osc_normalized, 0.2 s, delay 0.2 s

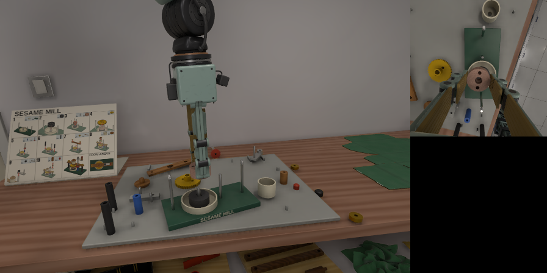R 396 -570 137, 1 -1 -100, -99 -11 -1, 53. Base. Camera -128 -548 372, 95 -7 -30, -10 -99 -6

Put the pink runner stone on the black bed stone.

[-0.008, 0.005, -0.033, 0.002, -0.008, 0.048, 0.44, 0.000, 0.000, 0.000]
